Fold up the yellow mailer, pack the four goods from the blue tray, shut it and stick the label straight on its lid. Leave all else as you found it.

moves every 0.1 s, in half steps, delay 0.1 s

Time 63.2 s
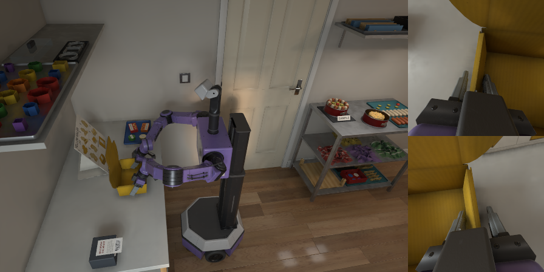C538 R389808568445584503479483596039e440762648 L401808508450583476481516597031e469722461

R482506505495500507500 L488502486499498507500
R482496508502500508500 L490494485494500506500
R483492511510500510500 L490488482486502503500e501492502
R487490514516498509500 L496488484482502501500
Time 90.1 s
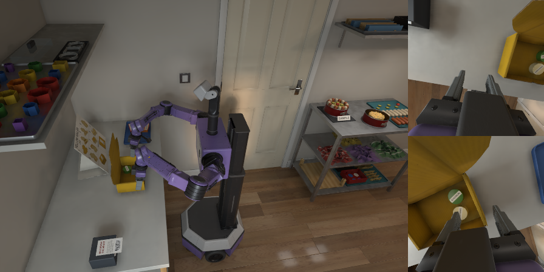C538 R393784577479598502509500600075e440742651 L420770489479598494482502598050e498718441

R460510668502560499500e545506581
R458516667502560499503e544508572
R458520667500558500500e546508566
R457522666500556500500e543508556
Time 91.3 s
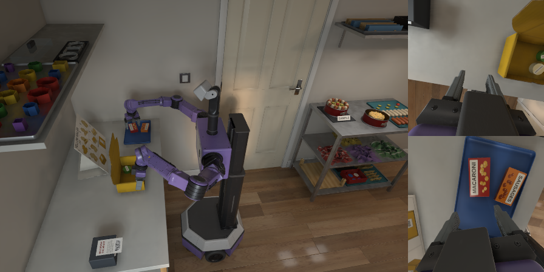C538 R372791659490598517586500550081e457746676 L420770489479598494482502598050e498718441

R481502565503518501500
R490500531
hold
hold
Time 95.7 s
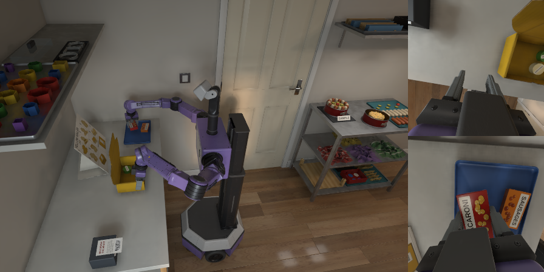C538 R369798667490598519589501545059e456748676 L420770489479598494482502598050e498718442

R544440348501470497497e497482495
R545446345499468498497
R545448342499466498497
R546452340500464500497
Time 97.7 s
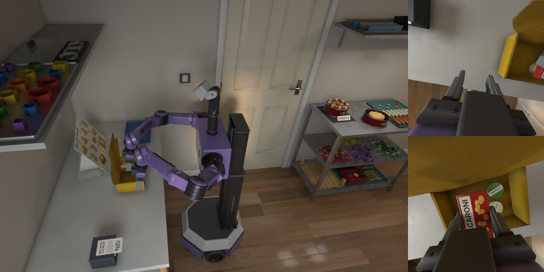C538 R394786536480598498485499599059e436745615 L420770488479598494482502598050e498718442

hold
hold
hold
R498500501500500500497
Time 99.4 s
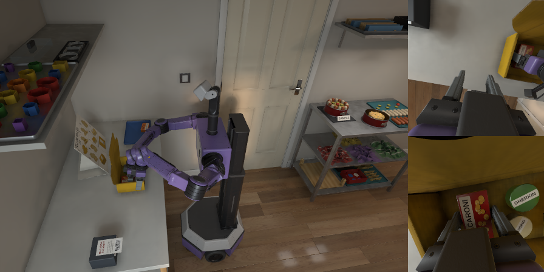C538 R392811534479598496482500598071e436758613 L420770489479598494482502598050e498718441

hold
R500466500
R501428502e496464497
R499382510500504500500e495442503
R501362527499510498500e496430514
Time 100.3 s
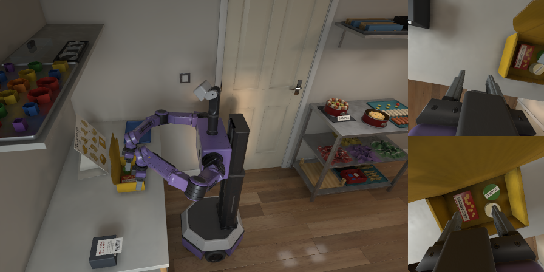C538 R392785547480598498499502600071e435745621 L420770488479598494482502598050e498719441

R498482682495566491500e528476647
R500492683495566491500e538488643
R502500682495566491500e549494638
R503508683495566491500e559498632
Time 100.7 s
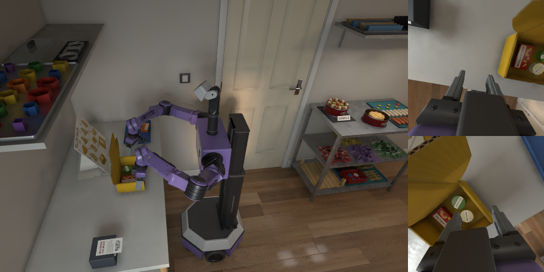C538 R391782580485599501540505592071e441741651 L420770489479598494482502598050e498718441

R503514683495566491500e564506620
R503518683495564491500e570510610
R502520682495562491500e573514599
R502522682495562491500e577514590
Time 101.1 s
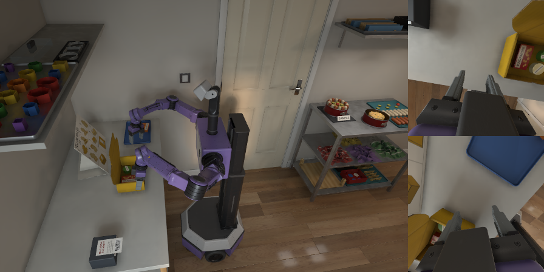C538 R392783606489599503567506574071e449741666 L420770489479598494482502598050e498718441

R502524682496560493500e579516580
R501522680496560493500e573516567
R499520681496558493500e567514555
R498516679496556493500e562514546
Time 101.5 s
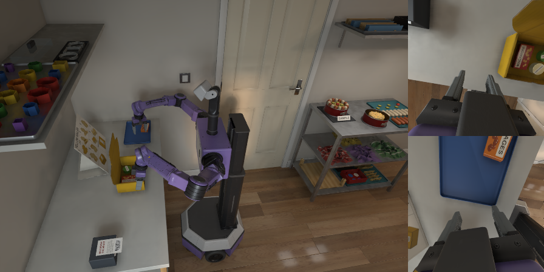C538 R392787636494600502589504546071e462744681 L420770489479598494482502598050e498719441

R496512678496556493500e551508534
R497510673497554495500e540510526
R496508651497546495500
R498506620500536496500
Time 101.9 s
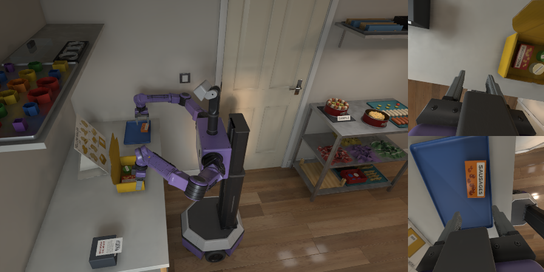C538 R391789665498600500599502516071e471746687 L420770489479598494482502598050e498718441

R498504574501522497500
hold
hold
hold
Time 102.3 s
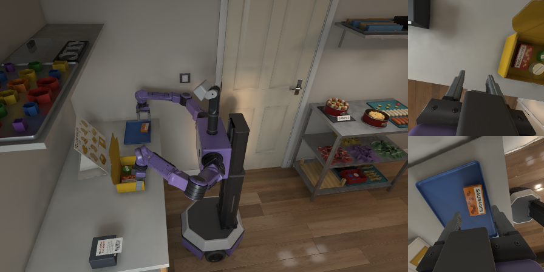C538 R391790678500600500600500503071e473746688 L420770489479598494482502598050e498718441

hold
R499536503500500500497
R499572503500502500500
R500600504500502500497
R499600503
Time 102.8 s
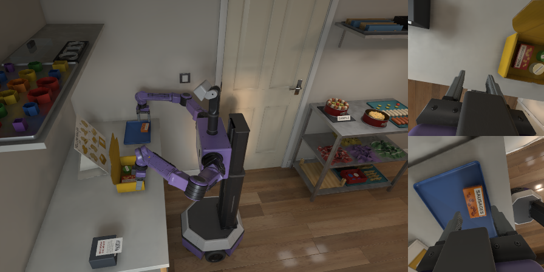C538 R391796678500600500600500502067e474748688 L420770489479598494482502598050e498718441

R501574502
R501542502
hold
R500504500
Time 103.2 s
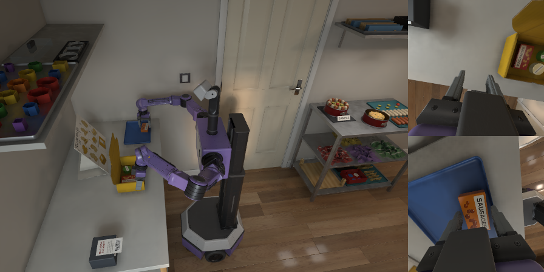C538 R391808678500600500600500502067e474750689 L420770489479598494482502598050e498718441

hold
R500500500500500500497
R500498500500500500497
R500498500500500500497
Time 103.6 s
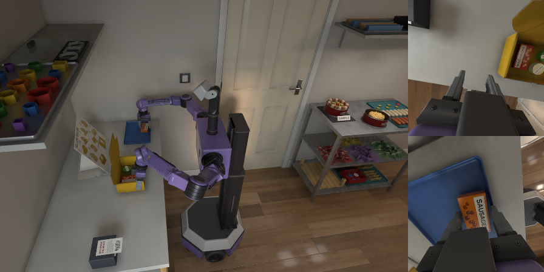C538 R391808679500600500600500502064e474750689 L420770489479598494482502598050e498718441

R500500500500500500497
R500500500500500500497
R500500500500500500497
R500500500500500500497
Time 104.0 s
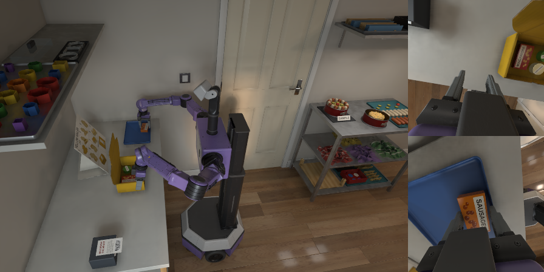C538 R391808679500600500600500502058e474750689 L420770489479598494482502598050e498718441

R500500500500500500497
R500500500500500500497
R502500499500500500497
hold
R500500500500500500497
R500500500500500500497
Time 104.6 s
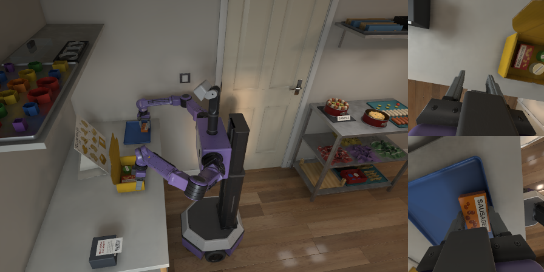C538 R391808679500600500600500502054e474750689 L420770489479598494482502598050e498718441

R500500500500500500497
R500500500500500500497
R500500500500500500497
R500500500500500500497
R500500500500500500497
R500500500500500500497
R500500500500500500497
R500500500500500500497
R499482498500500500497
R501452497500498500497
R498426471500482500497
R495416429500452500497e484490491
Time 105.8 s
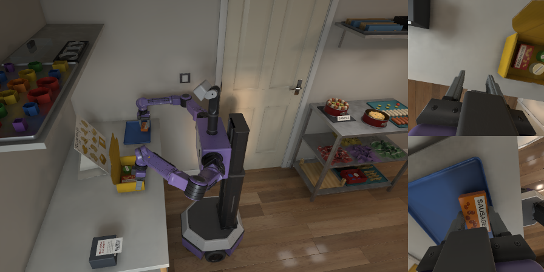C538 R391803678500600500600500505054e474748689 L420770489479598494482502598050e498718441

R496422386500428500497
R503434357500416500497
R511444343499418498497
R518452339499424498497
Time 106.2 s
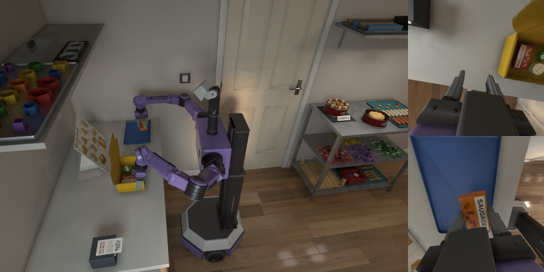C538 R390792660500600500591500541054e470747687 L420770489479598494482502598050e498718442

R524456336499432498497e453482464
R525462335500438500497e446482457
R524468333500442500497e442484450
R522472333500444500497e436480437
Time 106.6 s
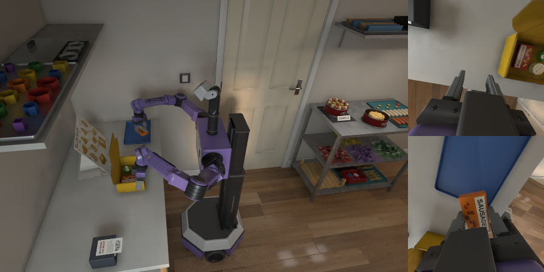C538 R394785633500600501568500573054e463744681 L420770489479598494482502598050e498719442

R519476332499448498497e433484428
R516480331499450498497e429484413
R514486330497452499497e431488404
R509492330498452501497e434490393
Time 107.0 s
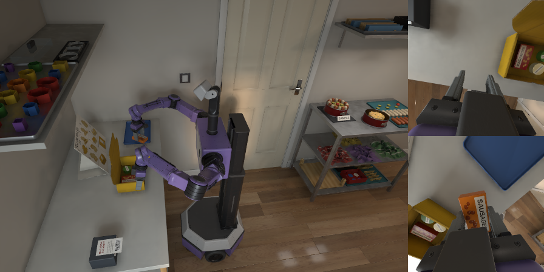C538 R397781605500600501543499590054e452741669 L420770489479598494482502598050e498718442

R505496331498454501497e439492381
R500500331498456501497e444500369
R495506329498458501497e451506358
R490510329498458501497e462512349
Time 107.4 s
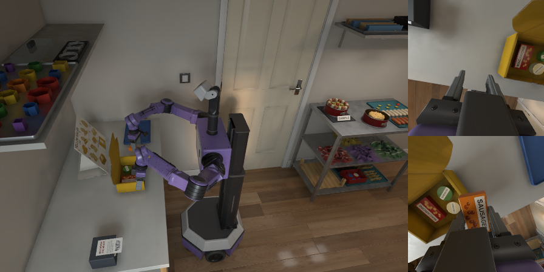C538 R397780577500600501518499598054e441739650 L420770489479598494482502598050e498719442

R487516331498460501497e474514338
R481520334498460501497e490520334
R480520349498466501497e505516335
R483518374498472501497e516516356
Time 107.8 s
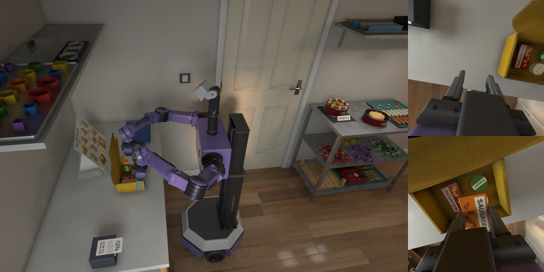C538 R395783548501600500494500600054e436741624 L420770489479598494482502598050e498719442

R488512413499480503500
R493506454499488503497
R496502484499496503497
R496500497498500501497
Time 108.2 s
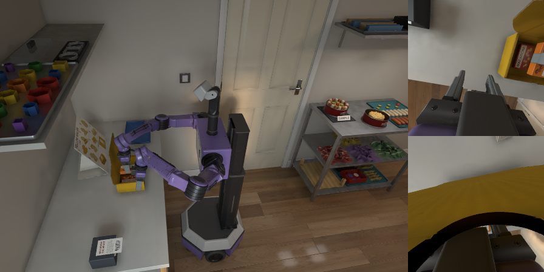C538 R393785534500600501482499598054e438743604 L420770488479598494482502598050e498719442

R498500501498500501497
R498500501500500500497
R500500500500500500497
R500500500500500500497
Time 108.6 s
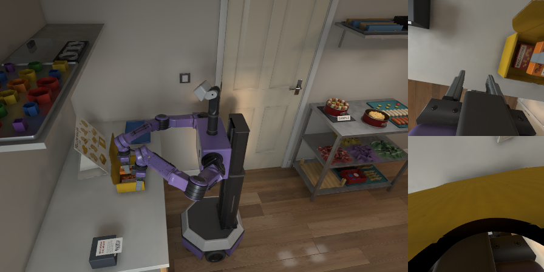C538 R393785534500600500482500598054e438743603 L420770489479598494482502598050e498719442

R500504500500500500497
R498534501500500500497
R498566501500500500497
R500590500500500500497e494550510
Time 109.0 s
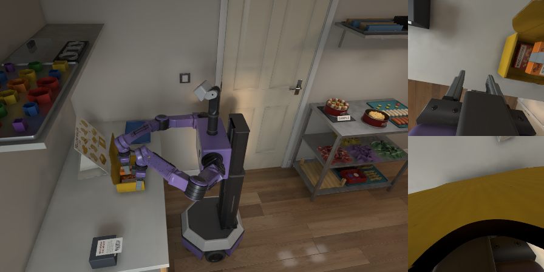C538 R393788534500600500482500598054e438744603 L420770489479598494482502598050e498719442

R500592500500500500497e495552507
R500570500500500500497 Le501494502
R500540500500500500512
hold
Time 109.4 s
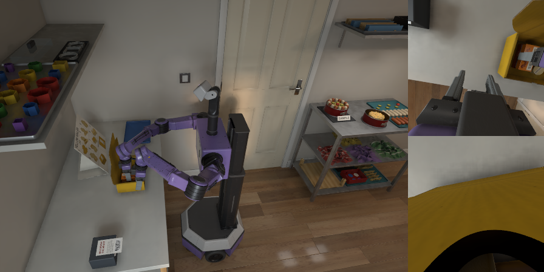C538 R393802534500600500482500598054e438751604 L420770489479598494482502598050e498719442

hold
hold
hold
R501500502
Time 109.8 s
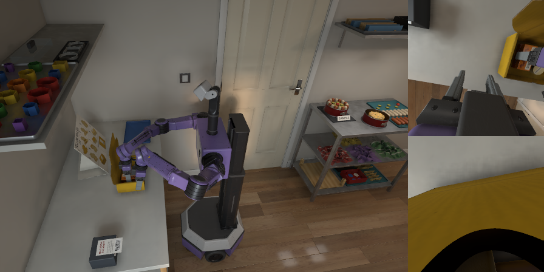C538 R393803534500600500482500598066e438752604 L420770489479598494482502598050e498718442

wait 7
R501500502
hold
hold
hold
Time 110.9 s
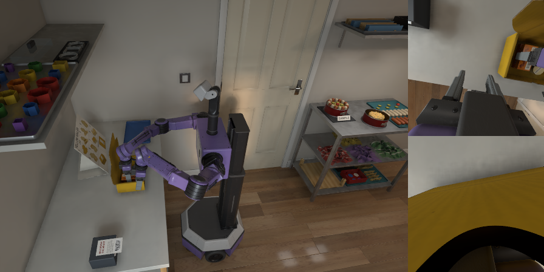C538 R393803534500600500482500598066e438752605 L420770489479598494482502598050e498718442

R500464500 L490498499501512502500
R498428505499498503497e498468505 L477496496505524504497
R498396533491484512500e486460562 L459490493507540508500
R495388569480468522496e480474625 L446484493509550509496
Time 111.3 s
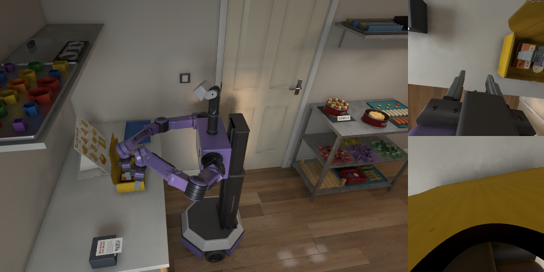C538 R393796535499600500482500598063e437750605 L417769488478597497490501600047e498719441

R492394610469448535500e486502690 L434478496510560510500
R489404637461436545497e507532720 L425470500510566510500e480516502
R487410649455430550500e534556723 L421464505509570511500e458514514
R486408647451426552497e561568706 L419460506509572511496e448510522
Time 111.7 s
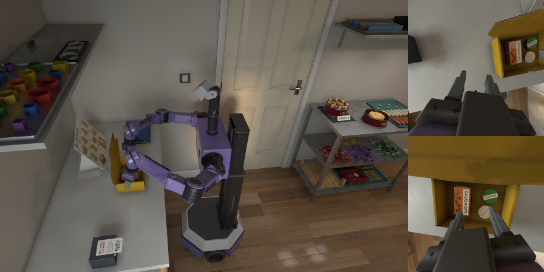C538 R391779552482596479453511588058e435748631 L406766488474596511524495597045e495722441

R481402643447426552500e582556685 L421460510509572511500e440510528
R474394638445424553497e593526664 L424462512509572511500e437510535
R461384629440424554500e588500630 L431466515507570512500
R447380614441422551497e562480582 L437470519507570512500
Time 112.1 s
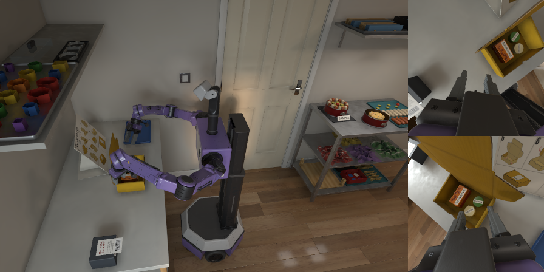C538 R388763575474577442418514555052e447757663 L393759489477594527562493578041e485724446

R424396581457426542500e507464512 L444478519509566511500
R404422546482428533497e449454437 L453486519509564511500
R406470508515436519500 L461494517508560510500
R422520484550444507497 L470500516508556510500
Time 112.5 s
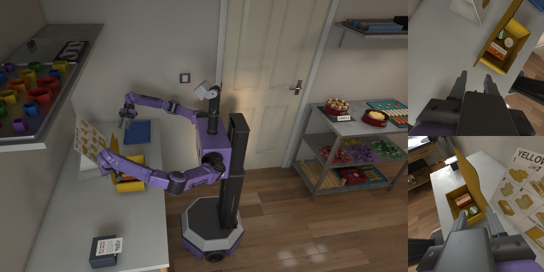C538 R376746589489558419401501514046e451753670 L385755493484591538587495549041e474726454

R443552475572454501500 L479502516507550508500
R461558478575464500497 L488502516507542508500
R477546488563476497500 L493502513506532506500
R490528494540488498500
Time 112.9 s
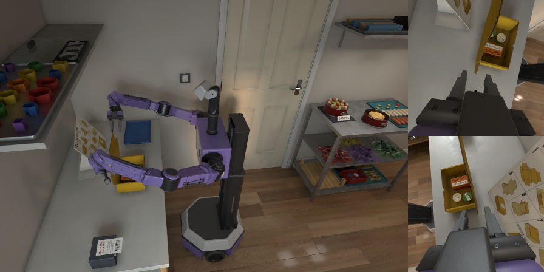C538 R366754585508582443401500486040e438739641 L381756495492589545597497522041e467728461

hold
hold
R499502503503500501500
hold
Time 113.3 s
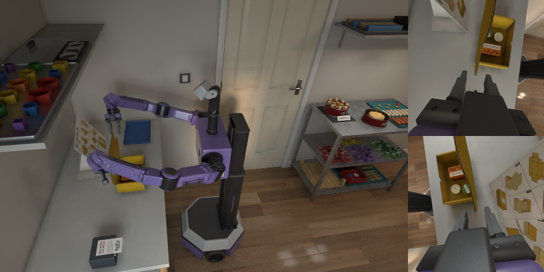C538 R365756585510588454401503483040e437734629 L381756496494588547599498517041e465728463

L499500498
hold
hold
R503520489501500502495 L500520512498500501494
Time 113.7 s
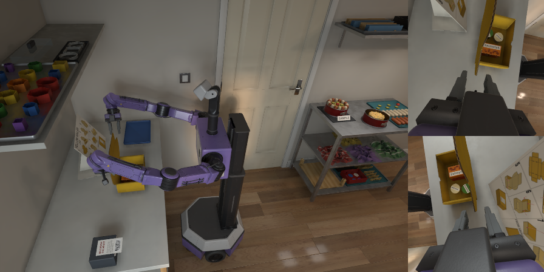C538 R365756585510588454401502483040e437734628 L381756496494588547598498517041e465728463

R508542477499500503490 L501542522499500503489
R510558469500500504500e495548544 L500558530499500503500
R509560470498500505500 L500558530500500504500
R506542478 L499540523
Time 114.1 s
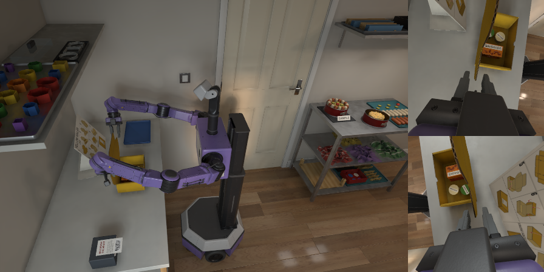C538 R366763581509589454401501483030e436738633 L381763499493588546599499517030e466730461

R505520488499498503470 L501522511499500503470
hold
R502500499500500500500
hold
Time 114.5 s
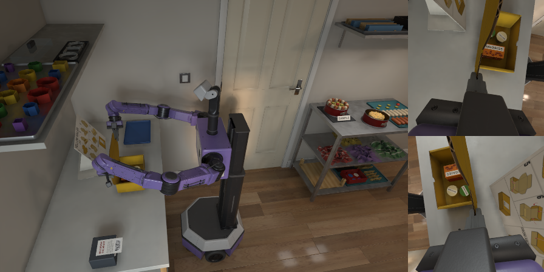C538 R367766579508588454402499482002e436742636 L381766502491588546599501517002e466732460

R499500498500502500500 L500502500500498500500
R504500498500512500500 L503502501500488500500
R509500500500526500500 L508502502500474500500
R516500500500544500500 L515502506500456500500e539496458
R524500498498558501500 L521502509500440500500e548492451
